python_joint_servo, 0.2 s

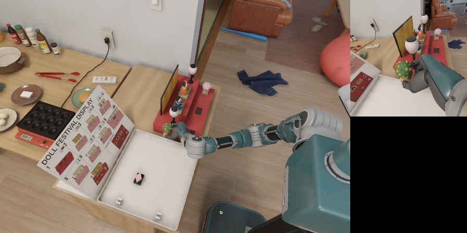R joints 12 24 -33 110 -28 -95 134, 541 -210 115, 71 0 -70, 0 -100 0, 16, tips 15 25 124, 15 68 125, 6 44 64, -10 41 57, -21 40 52. Torso joints 718. Base. Camera 379 319 1004, 15 -57 -81, -95 -31 5
arm.servo_j([0.209, 0.420, -0.577, 1.926, -0.495, -1.666, 2.338])
arm.gripper.move(0.016)
arm.move_thumb(0.015, 0.025, 0.124)
arm.move_index(0.015, 0.068, 0.125)
arm.move_middle(0.006, 0.044, 0.064)
arm.move_ring(-0.010, 0.041, 0.057)
arm.move_little(-0.021, 0.040, 0.052)
torso.move(0.718)
base.move(0.000, 0.000, 0.000)

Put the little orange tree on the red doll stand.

arm.servo_j([0.057, 0.530, -0.530, 2.102, -0.484, -1.685, 2.364])
arm.gripper.move(0.001)
arm.move_thumb(0.016, 0.042, 0.119)
arm.move_index(0.018, 0.051, 0.120)
arm.move_middle(0.006, 0.044, 0.063)
arm.move_ring(-0.011, 0.041, 0.057)
